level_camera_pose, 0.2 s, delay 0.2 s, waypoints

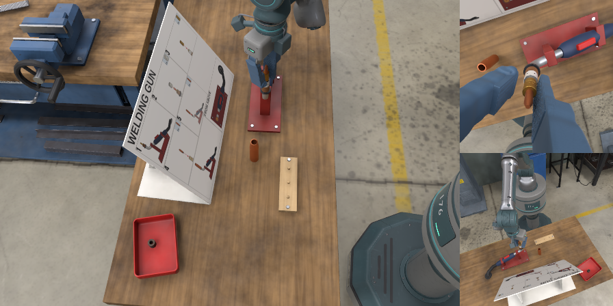R 49 719 617, 0 100 0, 66 0 75, 23. Base. Camera 928, -5 87 49, 100 6 0
R512680404500600500566500575023 B500500500

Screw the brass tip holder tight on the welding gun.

R512680404500600500566500575011 B500501500
